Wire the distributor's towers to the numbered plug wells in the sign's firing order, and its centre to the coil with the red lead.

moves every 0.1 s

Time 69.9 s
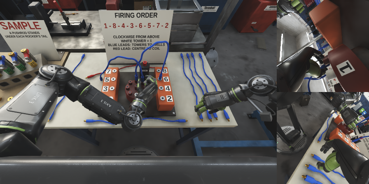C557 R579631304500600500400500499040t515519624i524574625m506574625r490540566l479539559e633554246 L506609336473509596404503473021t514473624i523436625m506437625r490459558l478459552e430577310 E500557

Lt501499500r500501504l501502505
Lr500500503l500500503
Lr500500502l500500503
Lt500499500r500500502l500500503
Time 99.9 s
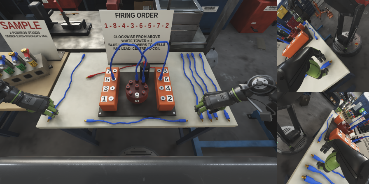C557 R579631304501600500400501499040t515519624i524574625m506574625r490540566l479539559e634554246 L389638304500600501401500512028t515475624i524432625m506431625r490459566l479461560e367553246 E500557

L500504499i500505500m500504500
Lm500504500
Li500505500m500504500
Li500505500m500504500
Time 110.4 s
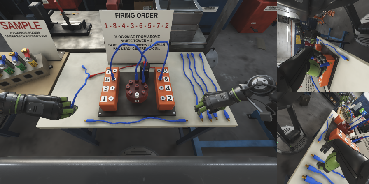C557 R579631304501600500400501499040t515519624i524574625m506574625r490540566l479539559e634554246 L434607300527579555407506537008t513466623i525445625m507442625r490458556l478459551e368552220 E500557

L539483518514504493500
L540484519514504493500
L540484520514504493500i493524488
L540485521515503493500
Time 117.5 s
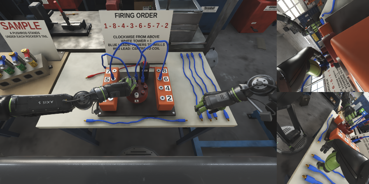C557 R579631304500600500400500499040t515519624i524574625m506574625r490540566l479539559e633554246 L489609337533517593406499534008t514466624i523442626m506443625r489457556l478459551e382574280 E500557

L491515502i496525487m499521487
L490517503
L490517503497499502500
L490517503
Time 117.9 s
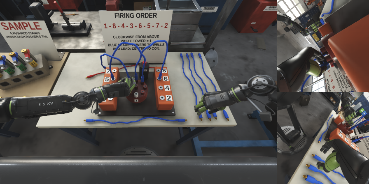C557 R578631304500600500400500499040t515519624i524574625m506574625r490540566l479539559e633554247 L488610337534516593406499534008t514465623i523441626m505443625r489457556l478459551e381576279 E500557

L491517503495499502500
L492516503495499503500
L493517502
L494516502498498502500
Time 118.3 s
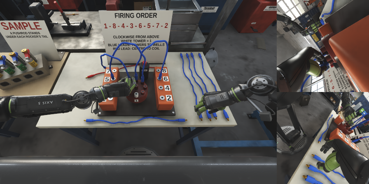C557 R578631304500600500400500499040t515519624i524574625m506574625r490540566l479539559e633554247 L488610337534517593406499534008t514465623i523441626m505443625r489457556l478459551e381575279 E500557

L495512501
L496507501
L498502500
L499499499
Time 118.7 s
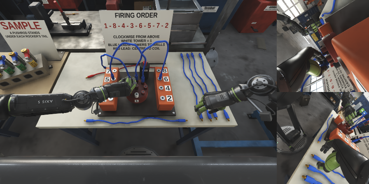C557 R579631304500600500400500499040t515519624i524574625m506574625r490540566l479539559e633554246 L489609336532519593406498533008t516465624i523442626m506443625r489457556l478459551e382573279 E500557

L499499499
hold
hold
L497503499
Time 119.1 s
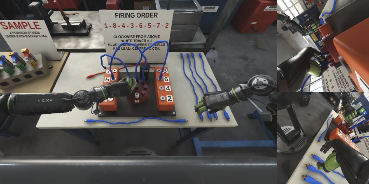C557 R579631304500600500400500499040t515519624i524574625m506574625r490540566l479539559e634554246 L489609336532519593406498533008t516465624i523442626m506443624r489457556l478459551e382572280 E500557

L495507500
L494510500
L493513501
L492517502
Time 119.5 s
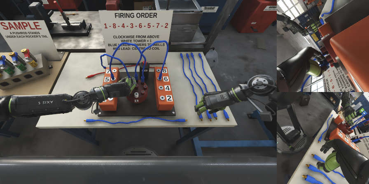C557 R579631304500600500400500499040t515519624i524574625m506574625r490540566l479539559e633554247 L488609337533517593406498534008t515465623i523441626m505443625r489457556l478459551e381574279 E500557

L490519503
L490518504494499502500
L490517504492499503500
L489517505
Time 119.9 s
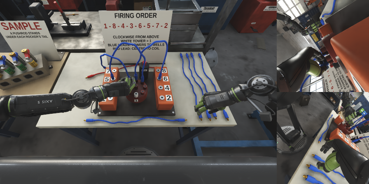C557 R578631304500600500400500499040t515519624i524574625m506574625r490540566l479539559e633554247 L488610338534520592406499534008t514464623i523441626m505442625r489457556l478459551e381574279 E500557

L488518505497499502500
L488519503502498501500
L488519501504498500500e500518487
L490519500503498500500e501515490
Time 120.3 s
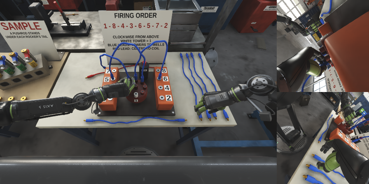C557 R578631304500600500400500499040t515519624i524574625m506574625r490540566l479539559e632554247 L487610337534512593406499534008t514463623i523440626m505441625r489457556l478459551e380578276 E500557

L492519500501498500500e501510495
L494518500497499502500e502503501
L495517501493499504500
L496516502490499505500
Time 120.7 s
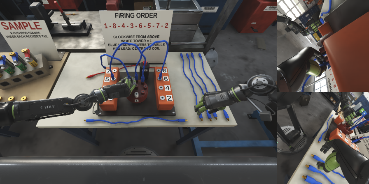C557 R578631304500600500400500499040t515519624i524574625m506574625r490540566l479539559e633554247 L488610337533513593406499534008t514464623i523440626m505441625r489457556l478459551e381579276 E500557

L495516503488499506500
L494516504488500505500
L492515505491499504500
L490514502498499501500
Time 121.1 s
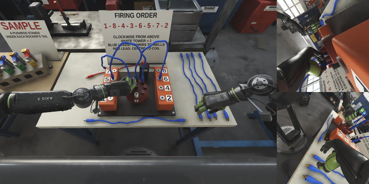C557 R579631304500600500400500499040t515519624i524574625m506574625r490540566l479539559e633554247 L488611338533524591406499534008t513463623i523440626m505441625r489457556l478459551e381572281 E500557

L490514501504499499500
L492510500503498500500
L495504499500498501500
L497498499
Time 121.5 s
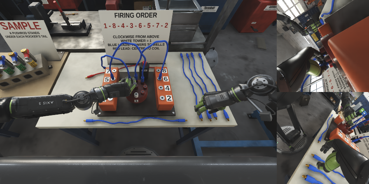C557 R578631304500600500400500499040t515519624i524574625m506574625r490540566l479539559e633554246 L488610337533519593406499533008t514463623i523440626m506441625r489457556l478459551e381576278 E500557

L499495498
L499495498
hold
hold
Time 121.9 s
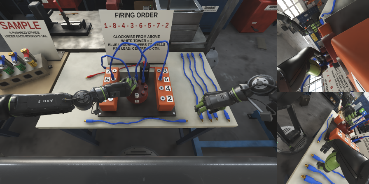C557 R579631304500600500400500499040t515519624i524574625m506574625r490540566l479539559e634554245 L489610336532520593406498533008t516464623i524441626m506441625r489457556l478459551e382573279 E500557

L498496497501500500500
Lt505458474
Lt503467483i496521491m499518490
L498497498t501488496i499507498m500506498
L499498498t500501500i500499500m500499500
L498498497t500503500i500497500m499497500
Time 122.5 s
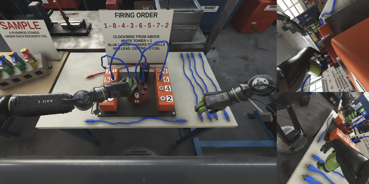C557 R579631304500600500400500499040t515519624i524574625m506574625r490540566l479539559e634554245 L489610336532520593406498533010t516465624i524440626m507440626r489457556l478459551e382574279 E500557

L498498497t500504499i500495499m499495499
L498497496t499517500i500484499m499484499r500502504l500501502
L497496495500501500500t499518500i500484499m500483499r500501504l501502505
L493492490498504501500t499514501i500488500m500488500r500502507l500501504
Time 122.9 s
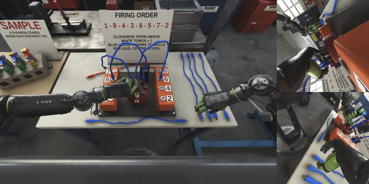C557 R579631304500600500400500499040t515519624i524574625m506574625r490540566l479539559e634554246 L489609335533520592406498534037t515478624i524426625m506426625r490459559l478460553e381573278 E500557

L487486486495507502500
L477482483494511503500r500500504l500500502
L467482484494514504500i500501500r500500502
L459488488495515506500r500500502
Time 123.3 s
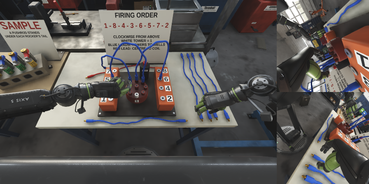C557 R579631304500600500400500499040t515519624i524574625m506574625r490540566l479539559e634554245 L482603329543527586411498545047t515484624i524422625m506422625r490459563l478460556e373565266 E500557

L455495494496515507500r500500502l501500502e486488466
L453501499497515506500
L451505503499515505500r500500501
L451512505500515505500l500500501
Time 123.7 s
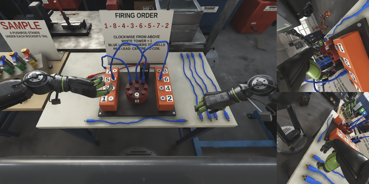C557 R579631304500600500400500499040t515519624i524574625m506574625r490540566l479539559e634554246 L460603327560537571426492567047t515484624i524423625m506422625r490459566l479460559e369560255 E500557

L452516507501514506500l500501501
L452519508502513506500
L453521509503513506500
L453523510503512506500
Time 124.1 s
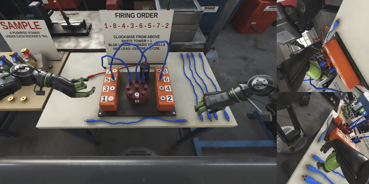C557 R579631304501600500400501499040t515519624i524574625m506574625r490540566l479539559e634554246 L440611329570541558442485580047t515484624i524423625m506422625r490459566l478461559e369561256 E500557

L456524510502511506500
L460525509502510505500
L467524509502510505500
L481523510501508504500
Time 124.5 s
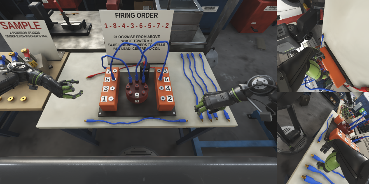C557 R579631304501600500400501499040t515519624i524574625m506574625r490540566l479539559e634554246 L423622333576545548457479588047t515484624i524423625m506422625r490459566l478461559e372566263 E500557

L495520510500506503500
L501513506
hold
hold
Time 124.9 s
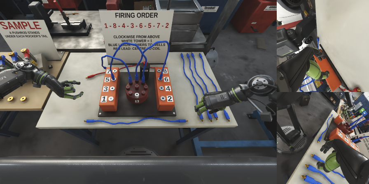C557 R579631304501600500400501499040t515519624i524574625m506574625r490540566l479539559e634554245 L421628335577546543463478590047t515484624i524423625m506422625r490459566l478461559e375570269 E500557

hold
hold
hold
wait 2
L501499499
